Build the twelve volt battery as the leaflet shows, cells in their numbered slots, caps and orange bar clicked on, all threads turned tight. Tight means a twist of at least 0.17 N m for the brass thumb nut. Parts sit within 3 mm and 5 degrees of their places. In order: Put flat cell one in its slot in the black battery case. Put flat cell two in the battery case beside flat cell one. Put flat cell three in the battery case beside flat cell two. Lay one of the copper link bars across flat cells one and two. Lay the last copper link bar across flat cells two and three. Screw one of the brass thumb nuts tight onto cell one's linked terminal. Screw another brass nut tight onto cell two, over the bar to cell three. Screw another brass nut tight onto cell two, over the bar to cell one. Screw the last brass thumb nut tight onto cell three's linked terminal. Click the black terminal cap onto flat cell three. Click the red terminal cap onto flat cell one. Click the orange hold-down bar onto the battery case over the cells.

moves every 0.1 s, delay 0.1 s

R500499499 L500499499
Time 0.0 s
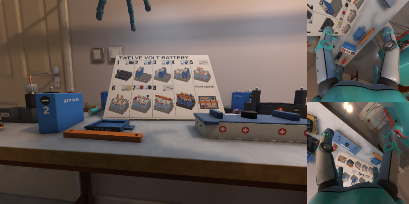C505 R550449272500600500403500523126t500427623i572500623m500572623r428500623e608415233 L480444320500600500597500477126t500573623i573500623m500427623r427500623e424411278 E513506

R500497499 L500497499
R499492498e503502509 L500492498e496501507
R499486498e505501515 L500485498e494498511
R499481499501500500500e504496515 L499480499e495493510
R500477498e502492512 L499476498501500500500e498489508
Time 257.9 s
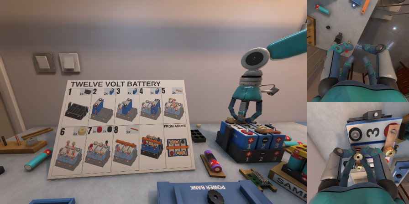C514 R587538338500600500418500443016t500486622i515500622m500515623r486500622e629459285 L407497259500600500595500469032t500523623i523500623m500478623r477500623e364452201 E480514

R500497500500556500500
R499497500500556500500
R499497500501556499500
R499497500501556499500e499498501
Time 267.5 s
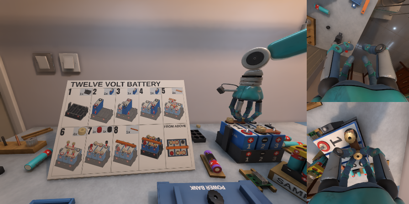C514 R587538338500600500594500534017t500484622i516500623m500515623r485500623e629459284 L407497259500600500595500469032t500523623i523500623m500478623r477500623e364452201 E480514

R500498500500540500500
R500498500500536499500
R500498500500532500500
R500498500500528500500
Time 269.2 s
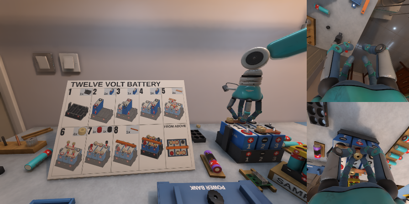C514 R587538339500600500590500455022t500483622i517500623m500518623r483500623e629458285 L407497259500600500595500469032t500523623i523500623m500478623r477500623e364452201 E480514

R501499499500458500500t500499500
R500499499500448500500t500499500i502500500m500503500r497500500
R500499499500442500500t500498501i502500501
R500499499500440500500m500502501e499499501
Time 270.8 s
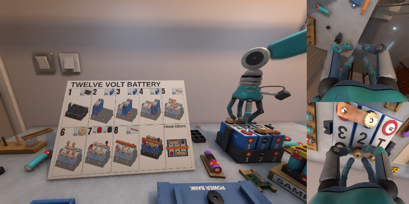C514 R587538339500600500406500534031t500478623i522500623m500522623r478500623e630460284 L407498259500600500595500469032t500523623i523500623m500478623r477500623e364452201 E480514

R500498499500439500500
R500498499500440500500
R500499499500440500500
R500499499500440500500e499499501
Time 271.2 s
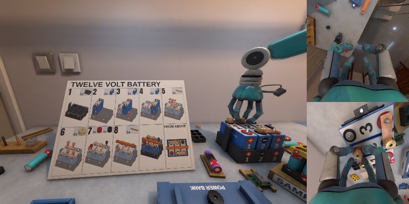C514 R587538339500600500414500449031t500478623i522500623m500522623r478500623e630460284 L407497259500600500595500469032t500523623i523500623m500478623r477500623e364452201 E480514

R500499500500440500500
R500498500500439500500
R501499499500444500500
R500499499500452500500
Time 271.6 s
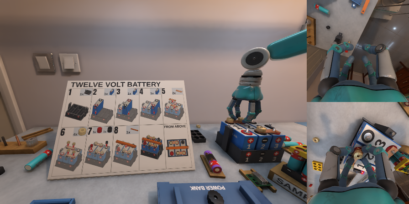C514 R587538339500600500486500401031t500478623i522500623m500522623r478500623e630460285 L407497259500600500595500469032t500523623i523500623m500478623r477500623e364452201 E480514

R500499499500461500500
R500498500500469500500
R501498500500480500500
R501499499500491500500
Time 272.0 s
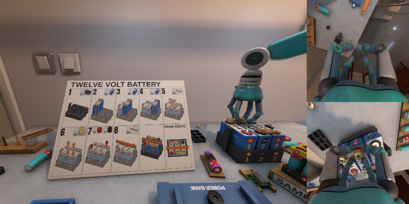C514 R587538339500600500545500411031t500478623i522500623m500522623r478500623e630461284 L407497259500600500595500469032t500523623i523500623m500478623r477500623e364452201 E480514

R500499499
hold
hold
R500499500500503500500t500504500i495500500m500495500r504500500
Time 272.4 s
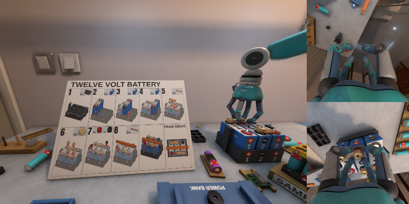C514 R587538338500600500552500414031t500478623i522500623m500522623r478500623e630461284 L407497259500600500595500469032t500523623i523500623m500478623r477500623e364452201 E480514

R500499500500506500500
R501499499500511500500t500504500i495500500m500494499e499496500
R501499499500517500500t500504500i495500500m500495499r504500500
R500498499501527500500t500504500m500496500r504500500
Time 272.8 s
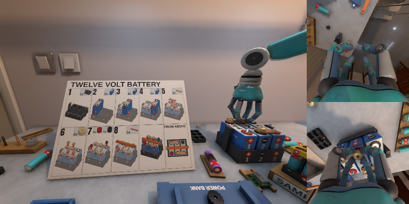C514 R587538339500600500541500409022t500482623i517500623m500517623r482500623e630461285 L407497259500600500595500469032t500523623i523500623m500478623r477500623e364452201 E480514

R500498499500536500500t500504500m500499500r504500500
R500498500500546500500t500503498i492500496m500493496r505500497
R500499500500552500500t500508495i485500492m500485492r512500493
R500499499500555500500t500508495i485500492r512500493
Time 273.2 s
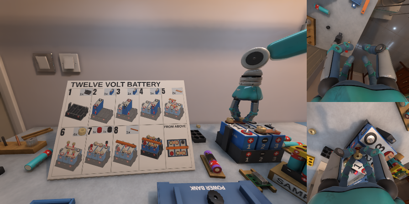C514 R587538338500600500484500401018t500484623i515500623m500516623r484500623e630460285 L407497259500600500595500469032t500523623i523500623m500478623r477500623e364452201 E480514

R500498500501555500500
R500498500500556500500r511500495e499497500
R500498500500556500500
R500498500500556500500
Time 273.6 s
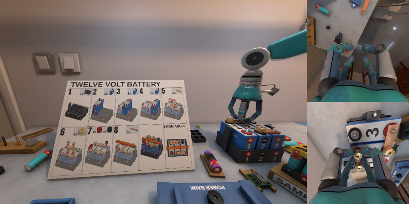C514 R587538338500600500417500444017t500485622i515500623m500515623r485500622e630460285 L407497259500600500595500469032t500523623i523500623m500478623r477500623e364452201 E480514

R500498500500556500500t500508496i485500492r512500494
R500498500500556500500t500509496i483500491m500484492r514500493
R500498500500555499500t500510495i482500490m500482491r515500492
R500498500500556499500t500511494i481500489m500482490r516500491e499498501
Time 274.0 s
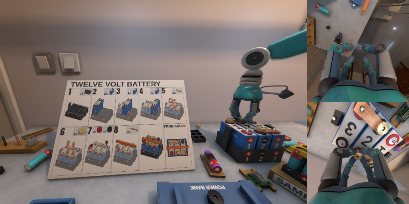C514 R587538338500600500403500522017t500485622i515500623m500515623r485500622e630460285 L407497259500600500595500469032t500523623i523500623m500478623r477500623e364452201 E480514

R500498500501556500500
R500497500501556500500
R500497500500556500500
R500498500500556500500t500509495i484500491m500485492r513500493
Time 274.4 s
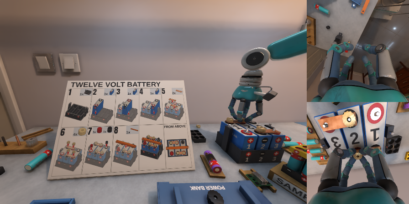C514 R587538338500600500450500586016t500485622i515500623m500515623r485500622e630460285 L407497259500600500595500469032t500523623i523500623m500478623r477500623e364452201 E480514

R500497500500556500500t500508496i486500492m501487493r511500494e499496500
R500497499500555500500t500509495i484500491m501485492r513500493
R500498500500556500500t500508496i486500492m501487493r511500494
R500498499500556500500i487500493r511500495
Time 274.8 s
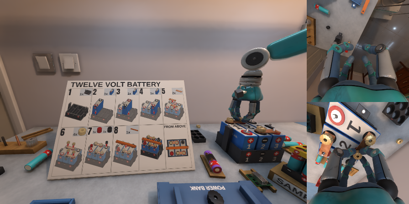C514 R587538338500600500529500596017t500485622i514500623m500515623r484500622e629459285 L407497259500600500595500469032t500523623i523500623m500478623r477500623e364452201 E480514

R500497499500555500500m501488494
R500497499500555500500
R500497499500555499500
R500497499500550499500e498497501
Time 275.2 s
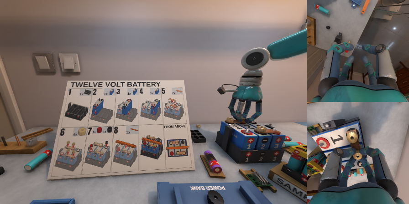C514 R587538338500600500590500544017t500485622i515500623m500515623r484500622e629459285 L407497259500600500595500469032t500523623i523500623m500478623r477500623e364452201 E480514

R500498499500544500500
R500497499501538500500
R500497499500534500500
R500497499500529500500
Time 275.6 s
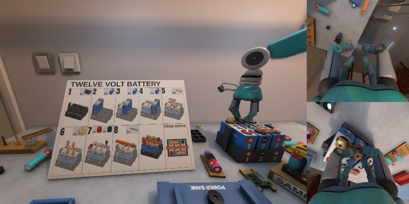C514 R587538339500600500599500483017t500485622i515500623m500515623r484500622e629458285 L407497259500600500595500469032t500523623i523500623m500478623r477500623e364452201 E480514

R500497499500525500500
R500497499500521500500
R500497499500517500500
R500497499500510500500
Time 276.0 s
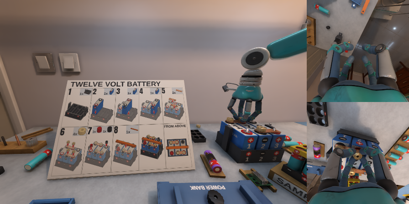C514 R587538338500600500587500450017t500485622i515500623m500515623r484500622e629458285 L407497259500600500595500469032t500523623i523500623m500478623r477500623e364452201 E480514

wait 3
Rt500507496m501487493
hold
R500496499
hold
hold
R500496499501497500500t500506497i489500495m501489495r509500496
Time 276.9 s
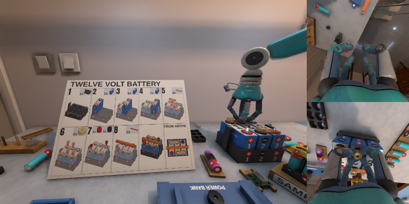C514 R587538338500600499584500445017t500485622i515500623m500515623r484500622e629458285 L407497259500600500595500469032t500523623i523500623m500478623r477500623e364452201 E480514

R500496499501494500500t500502499i496500498m500496498r503500498
R500496499500489500500t500499500i501500500m500501500r499500500
R500496499500483500500t500498500i502500500m500502500r498500500
R500497499500473500500t500497500i503500500m500503500r497500500
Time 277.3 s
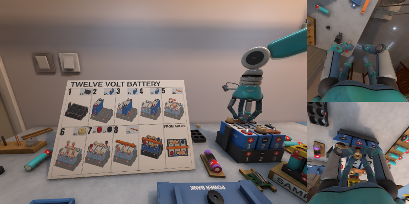C514 R587537339500600500590500456020t500483622i516500623m500517623r483500623e629458285 L407497259500600500595500469032t500523623i523500623m500478623r477500623e364452201 E480514

R500499499500464500500t500496500i503500500m500503500r497500500e499499501
R500500499500453500500t500498500
R500499499500445500500t500498500i504500500m500503500r498500500
R501499499500441500500
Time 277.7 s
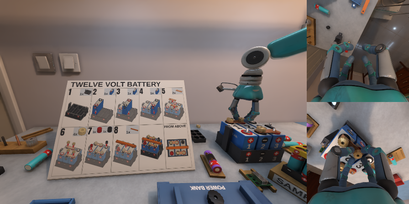C514 R587537339500600500599500514026t500480622i519500623m500520623r480500623e629458285 L407497259500600500595500469032t500523623i523500623m500478623r477500623e364452201 E480514

R501499499500441500500t500498501m500502500r498500501
R500499499500440500500e499499501
R500499499500440500500
R500498499500440500500
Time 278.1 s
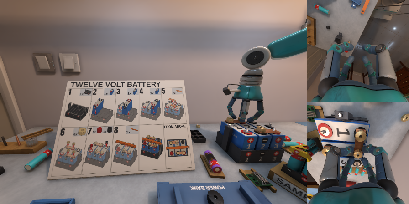C514 R587537338500600500553500585030t500478623i522500623m500522623r478500623e629459284 L407497259500600500595500469032t500523623i523500623m500478623r477500623e364452201 E480514

R500499499499440500500
R500499500499440500500
R500499500500440500500
R500498499500441500500e500497499
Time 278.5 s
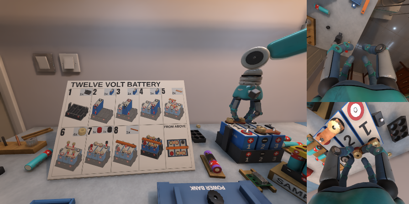C514 R587537338500600500468500595031t500478623i522500623m500522623r478500623e630460285 L407498259500600500595500469032t500523623i523500623m500478623r477500623e364452201 E480514

R500498499500441500500
R500498500500440501500
R501499499500440500500
R501499499500441500500
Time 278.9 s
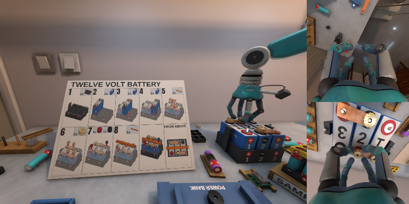C514 R587537338500600500406500535031t500478623i522500623m500522623r478500623e630459284 L407497259500600500595500469032t500523623i523500623m500478623r477500623e364452201 E480514

R500499499500440500500
R500499500500440500500
R500499499500440500500e499499501
R500498499500441500500
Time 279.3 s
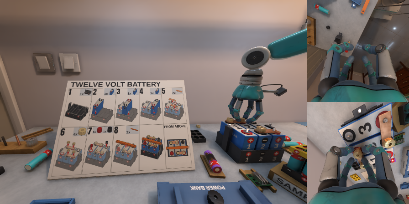C514 R587537338500600500408500460031t500478623i522500623m500522623r478500623e630460284 L407497259500600500595500469032t500523623i523500623m500478623r477500623e364452201 E480514

R500498499500440500500
R501499499500440500500
R501499500500442500500
R500499500500448501500
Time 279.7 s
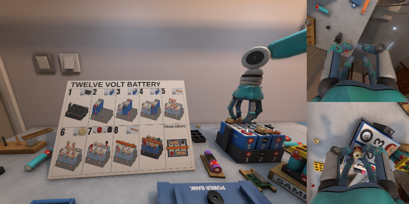C514 R587537338500600500482500402031t500478623i522500623m500522623r478500623e630460284 L407497259500600500595500469032t500523623i523500623m500478623r477500623e364452201 E480514

R500499499500456500500
R500498500500465500500e499497500
R500499500500474500500
R500498500500485500500
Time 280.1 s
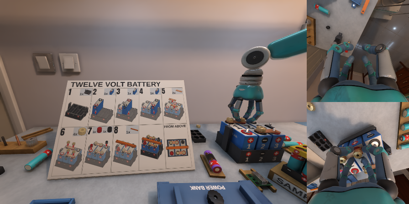C514 R587537338500600500541500409031t500478623i522500623m500522623r478500623e630460284 L407497259500600500595500469032t500523623i523500623m500478623r477500623e364452201 E480514

hold
hold
R500499499
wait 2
R500500499
R500501499
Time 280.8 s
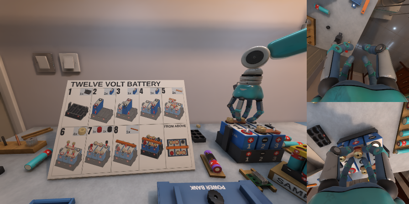C514 R587537338500600500549500413031t500478623i522500623m500522623r478500623e630460284 L407497259500600500595500469032t500523623i523500623m500478623r477500623e364452201 E480514

hold
hold
hold
R501498500500503500500t500505500i495500500m500495500r506500500
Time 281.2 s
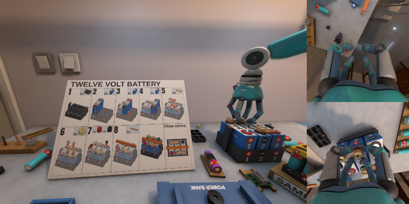C514 R587538338500600500549500413031t500478623i522500623m500522623r478500623e630460284 L407497259500600500595500469032t500523623i523500623m500478623r477500623e364452201 E480514

R501498500500506500500
R500499500500511500500t500505500i495500500m500495500r506500500
R500499499500517500500t500505500i495500500m500495500r505500500
R500499499501527500500t500507497i491500496m500491496r510500495
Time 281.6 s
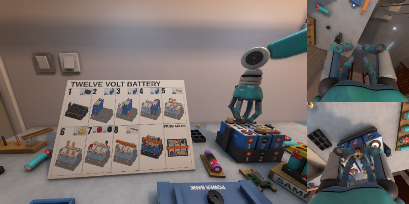C514 R587537338500600500541500409022t500483623i518500623m500518623r483500624e630460285 L407497259500600500595500469032t500523623i523500623m500478623r477500623e364452201 E480514

R500499499501536500500t500512493i482500490m500482490r519500489
R500499499500545500500t500515491i479500487m500479487r522500486
R500498499500551500500t500513492m500481489r520500488
R501498499500554500500t500515491i478500486m500478486r523500485
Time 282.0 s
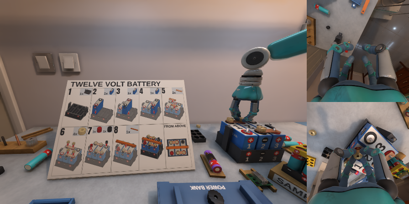C514 R587538338500600500482500402016t500485622i515500622m500515622r486500623e630460284 L407497259500600500595500469032t500523623i523500623m500478623r477500623e364452201 E480514

R501497499500555500500t500516490i476500485m500477485r524500484e499496500
R500497499500555500500t500517490i476500484m500476484r525500483
R500497499500555500500t500518489i474500483m500474483r527500482
R500497499500555500500t500519488i472500481m500473481r528500480
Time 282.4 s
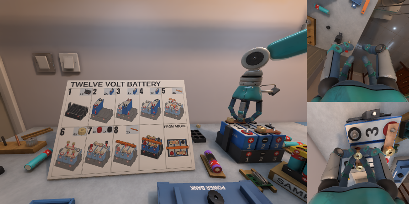C514 R587538338500600500417500445016t500485622i515500622m500514622r486500622e630460284 L407497259500600500595500469032t500523623i523500623m500478623r477500623e364452201 E480514

R500497499500555500500t500520487i472500480m500472480r529500479
R500497499500554500500
R500497499500554500500i471500479m500471479r530500478
R500497499500555500500t500521487e499497500
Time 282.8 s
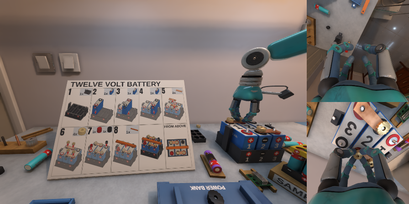C514 R587538338500600500402500522015t500486622i515500622m500514622r486500622e630460284 L407497259500600500595500469032t500523623i523500623m500478623r477500623e364452201 E480514

R500497499500555499500t500521486i470500478r530500477
R500497499500555499500
R500497499500555500500
R500497499501555500500
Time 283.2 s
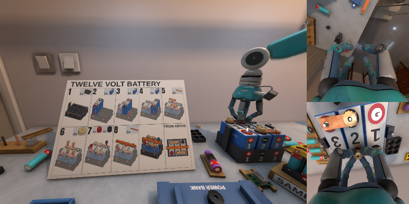C514 R587538338500600500448500586015t500486622i515500622m500514622r486500622e629459285 L407497259500600500595500469032t500523623i523500623m500478623r477500623e364452201 E480514

R500497499501553500500
R500497499500544500500e499496500
R500497500500535500500
R500497500500531500500
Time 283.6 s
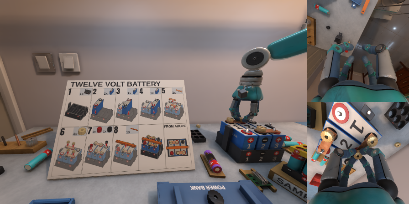C514 R587538338500600500516500599015t500486622i515500622m500514622r486500622e629459284 L407497259500600500595500469032t500523623i523500623m500478623r477500623e364452201 E480514

R500497499500529500500
R500497499500523500500
R500497500500515500500
R500498499500497500500
